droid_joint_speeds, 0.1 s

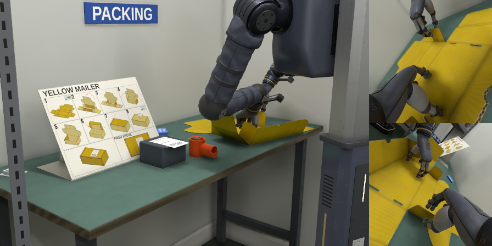R joints 54 17 -36 32 79 -83 -104, 617 -198 64, 7 6 -100, -16 99 5, 24, tips 15 25 124, 24 63 126, 6 66 125, -10 40 66, -21 39 59. L joints 25 11 -66 93 -2 -70 55, 456 -44 15, 0 -1 -100, -97 24 0, 88, tips 14 5 124, 24 -99 125, 7 -97 123, -10 -41 65, -21 -39 58. Torso joints 761. Base. Camera -991 974 486, 87 -43 -23, -44 -90 0

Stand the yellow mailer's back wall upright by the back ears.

[0.04, -0.07, 0.00, -0.20, -0.01, 0.05, -0.12, 0.83, 0.000, 0.011, 0.000, 0.000, -0.016, 0.000, 0.000, -0.016, 0.000, 0.000, 0.000, 0.000, 0.000, 0.000, 0.000, 0.00, 0.00, 0.00, 0.00, 0.00, 0.00, 0.00, 0.09, 0.000, 0.000, 0.000, 0.000, 0.000, 0.000, 0.000, 0.000, 0.000, 0.000, 0.000, 0.000, 0.000, 0.000, 0.000, 0.000, 0.000, 0.000, 0.00]
